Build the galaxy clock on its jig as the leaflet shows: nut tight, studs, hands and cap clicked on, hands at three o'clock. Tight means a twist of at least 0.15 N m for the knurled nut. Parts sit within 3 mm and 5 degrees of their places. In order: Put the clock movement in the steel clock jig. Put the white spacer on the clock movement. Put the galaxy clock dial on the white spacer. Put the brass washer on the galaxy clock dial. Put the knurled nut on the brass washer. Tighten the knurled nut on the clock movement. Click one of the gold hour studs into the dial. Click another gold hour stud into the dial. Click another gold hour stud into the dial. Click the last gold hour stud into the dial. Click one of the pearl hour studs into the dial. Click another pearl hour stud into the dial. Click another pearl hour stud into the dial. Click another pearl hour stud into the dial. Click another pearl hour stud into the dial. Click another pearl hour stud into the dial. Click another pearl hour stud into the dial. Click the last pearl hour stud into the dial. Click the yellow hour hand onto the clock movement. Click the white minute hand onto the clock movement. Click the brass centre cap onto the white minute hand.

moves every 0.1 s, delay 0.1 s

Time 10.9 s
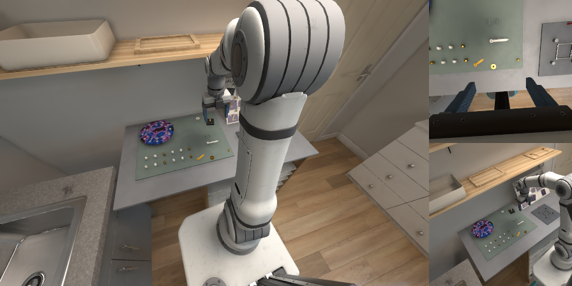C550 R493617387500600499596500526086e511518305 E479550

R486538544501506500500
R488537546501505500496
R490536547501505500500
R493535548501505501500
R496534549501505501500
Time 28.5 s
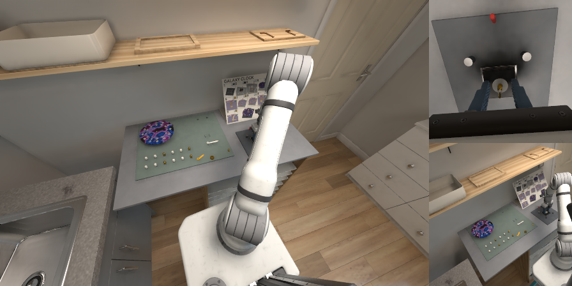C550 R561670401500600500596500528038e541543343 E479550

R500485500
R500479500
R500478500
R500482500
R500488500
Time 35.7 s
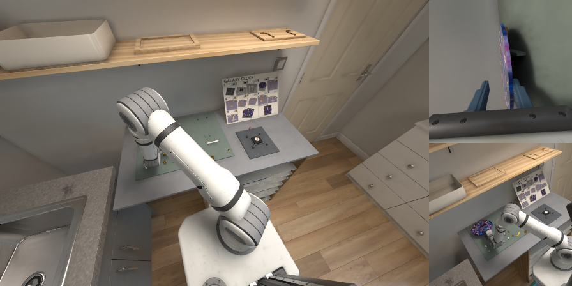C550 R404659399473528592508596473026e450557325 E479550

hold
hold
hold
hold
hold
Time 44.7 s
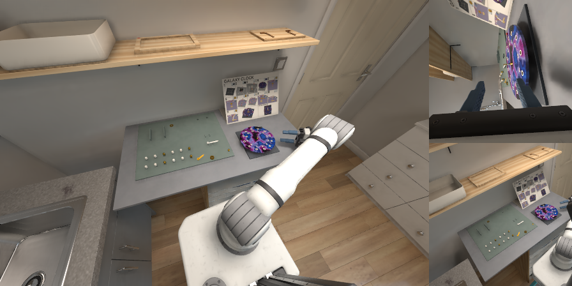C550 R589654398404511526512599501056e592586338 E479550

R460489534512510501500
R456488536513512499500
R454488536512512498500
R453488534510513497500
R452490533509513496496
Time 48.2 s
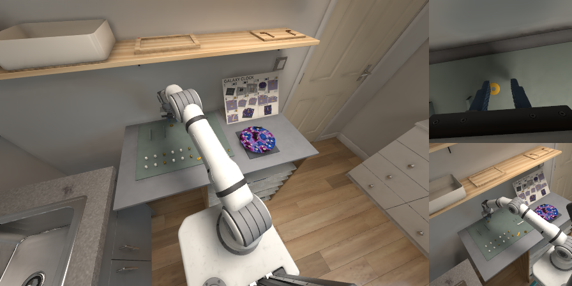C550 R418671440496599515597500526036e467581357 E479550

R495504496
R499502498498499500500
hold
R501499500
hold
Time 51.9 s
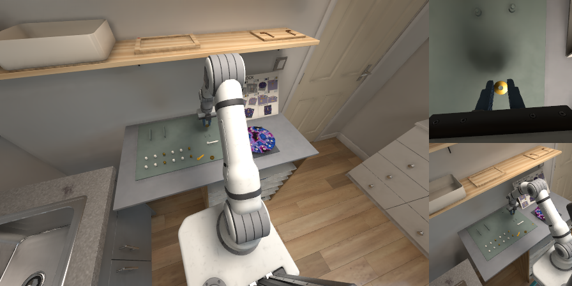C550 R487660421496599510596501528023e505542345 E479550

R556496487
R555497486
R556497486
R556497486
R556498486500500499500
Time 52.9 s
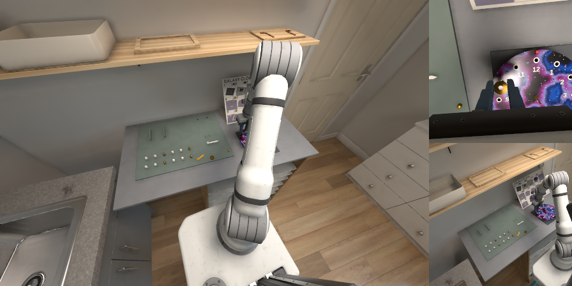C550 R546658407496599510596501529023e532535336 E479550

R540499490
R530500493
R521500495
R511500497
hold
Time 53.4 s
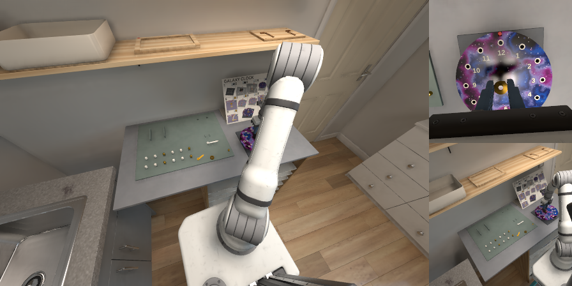C550 R560658404497599510596500529023e539535334 E479550

hold
hold
hold
R500505498
R500511496501500500500
R500516497
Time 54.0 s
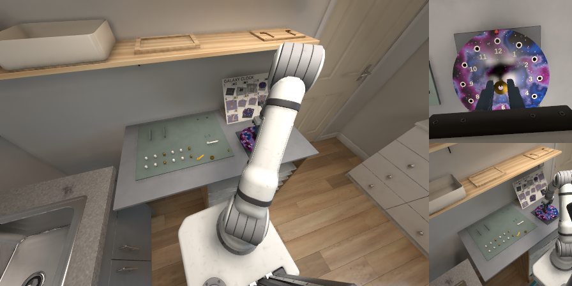C550 R561660403497599510596500529023e539536335 E479550

R500516499
R500514500
R500512500
R500511500
R500510500
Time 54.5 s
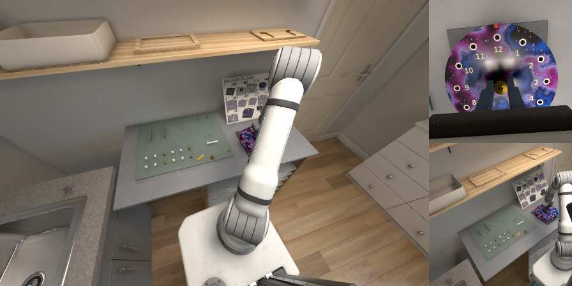C550 R561666403497599511596500529023e541539339 E479550

hold
hold
hold
R500500500500500500512
hold
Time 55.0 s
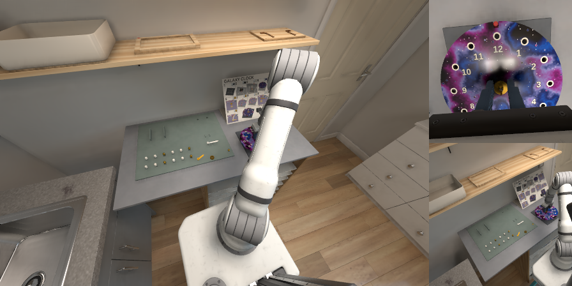C550 R560668403497599511596500529023e541540339 E479550

hold
hold
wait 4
R500492500
R500483499
R496473498500495499500
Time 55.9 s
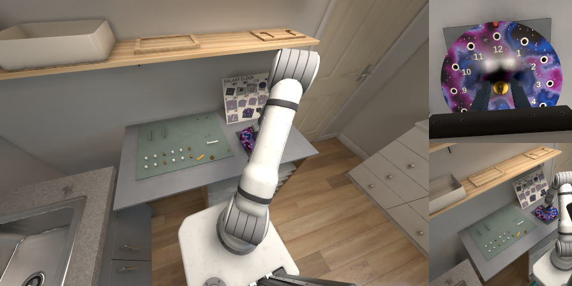C550 R560666403497599511596500529035e540538337 E479550

R489471495500488499500
R477480490499476499500
R468493485499466499500
R464501484499460498500
R464503484499459498500
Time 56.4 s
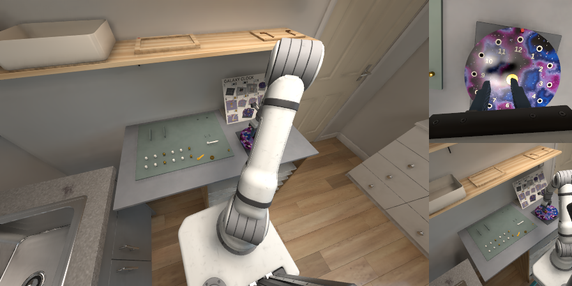C550 R551657398495599509579499562035e534532331 E479550

R464504483498459498500
R464504483498459499500
R464505483499460499500
R464506483500460499500
R464506483500459498500
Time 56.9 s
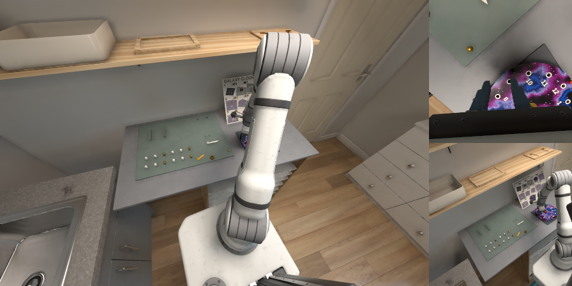C550 R532660389494600502518499598035e525529329 E479550

R464507483500459498500
R465508483500460499500
R465509484500460499500
R465509484500460499500
R464510484501459498500
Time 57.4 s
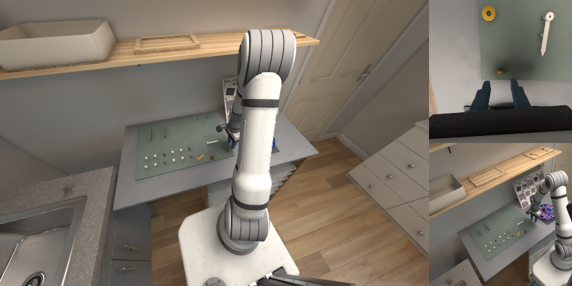C550 R513664380497600499442499582035e516528329 E479550

R464510484501460499500
R464511484501460499500
R466511485501461499500
R468510485501463499500
R474508488501471500500
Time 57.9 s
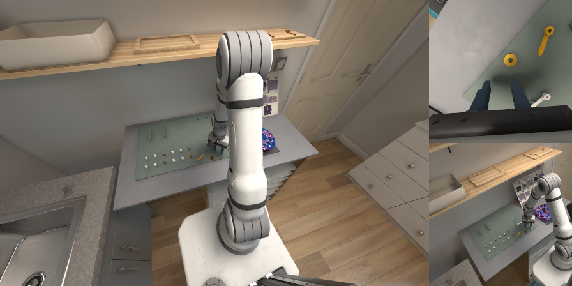C550 R497669373500600499405500531035e505529329 E479550

R481505491501479500500
R490503496500489500500
R496501499500496500500
R500500500
hold
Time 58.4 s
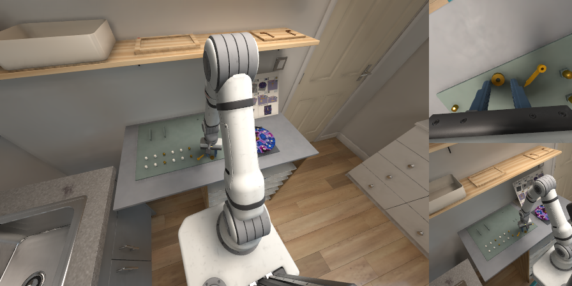C550 R490671370500600500400500505035e502530329 E479550

hold
hold
R500500499500505500500
R501501498500509500500
R502502497500514500500
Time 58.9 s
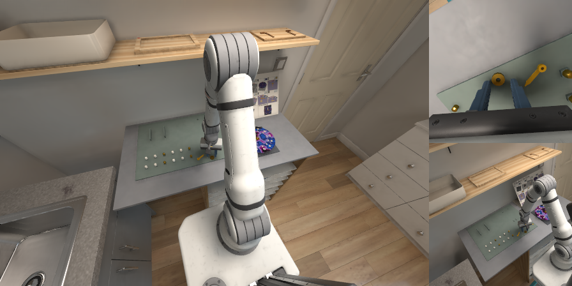C550 R490671369500600500400500510035e502530329 E479550

R502503496500516500500
R502506497500513500500
R501509498500508500500
hold
R500503499
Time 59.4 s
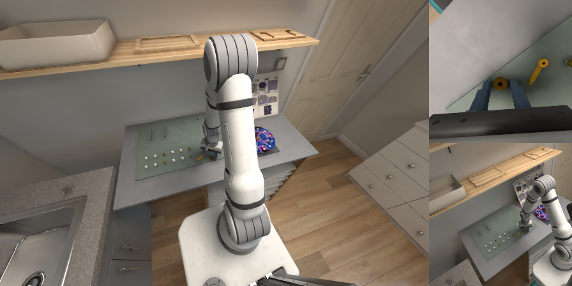C550 R491674368500600500405500530035e502531331 E479550

hold
R500500500500500500465
hold
hold
hold
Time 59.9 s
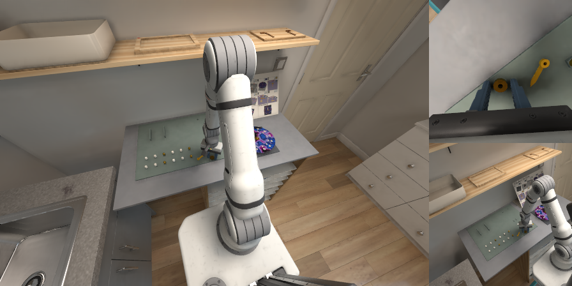C550 R491674368500600500405500530028e502531331 E479550

hold
hold
hold
hold
R501491500
R504484502
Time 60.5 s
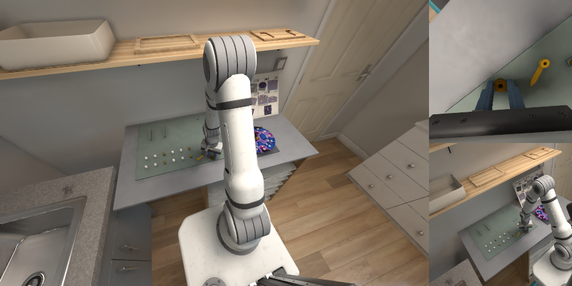C550 R491673368500600500405500530023e502531330 E479550

R516482507500502500500
R529485513500504500500
R541487519500505500500
R547487521500505500500
R550486523500506500500
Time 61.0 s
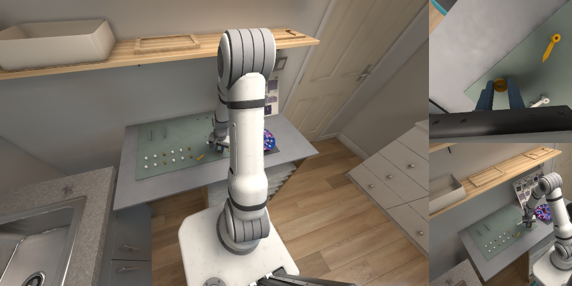C550 R506666375499600500407500536023e512528327 E479550

R551487523500507499500
R552489524500506499500
R552490523500506499500
R552492524500506499500
R552493524500507499500
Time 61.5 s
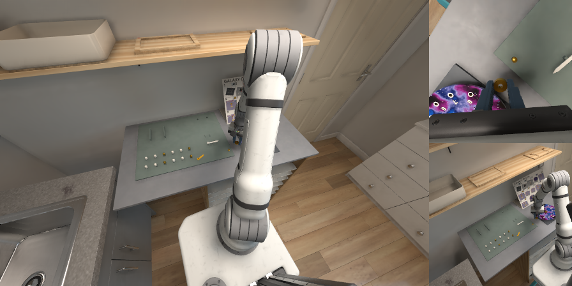C550 R532660387499600500411500546023e524529329 E479550

R552495524500506499500
R550496523500506500500
R544497519500506500500
R537498517500505499500
R528498513501503499500
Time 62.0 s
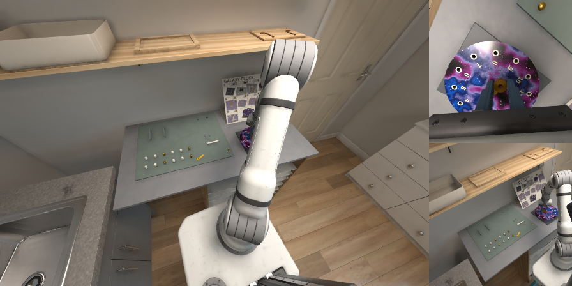C550 R555658398499600499416500555023e536535335 E479550

R520499509501502499500
R510499504
hold
R500500500
hold
hold
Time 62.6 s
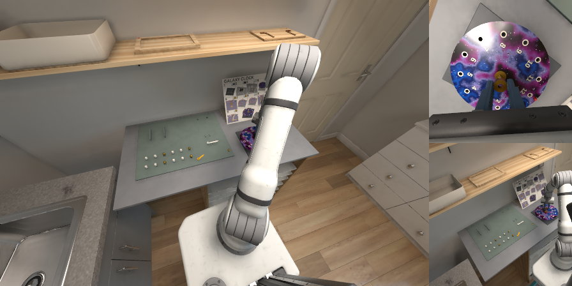C550 R561658401500600500417500556023e538536336 E479550

R501505500
R502511501
R502515501
R500515501
R499513500
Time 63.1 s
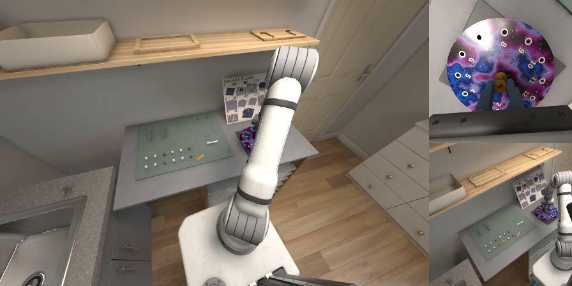C550 R561664401500600500417500556023e539539339 E479550

R500511500
R501509500
R500508500
hold
hold
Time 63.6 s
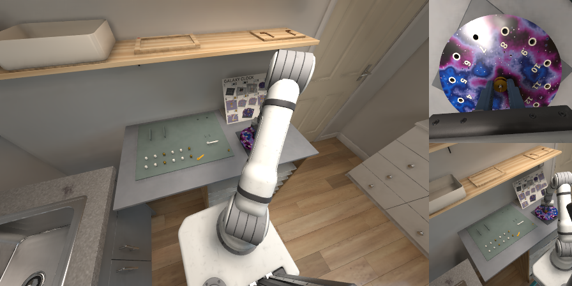C550 R561667401500600500417500556023e540541341 E479550

R500502500500522501500
R500501500500543501500
R500501500500554501500
R500501500500555501500
R500501500500556501500
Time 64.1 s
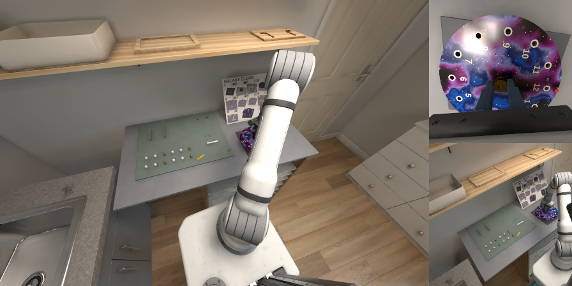C550 R561667401500600500470500595023e540541341 E479550

R500501500500556500500
R500501500500556500500
R500501500501556500500
R499501500501556501500
R499501500500555501500
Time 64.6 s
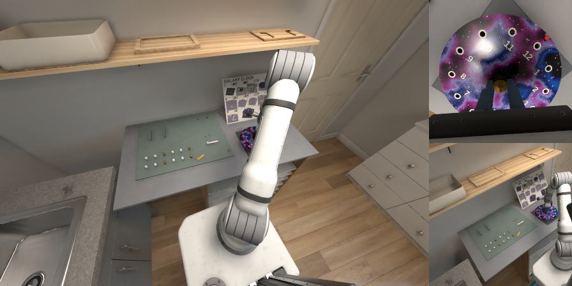C550 R561667401500600500569500572023e540541341 E479550

R500501500500555501500
R500501500500555500500
R500501500500556500500
R500501500500556501500
R500501500500556501500
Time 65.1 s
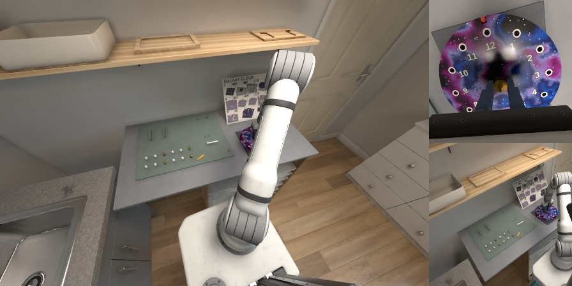C550 R561667401500600500600500494023e540541341 E479550

R500501500500556501500
R500501500500555500500
R500501500500555500500
R500501500501556501500
R500501500501556501500
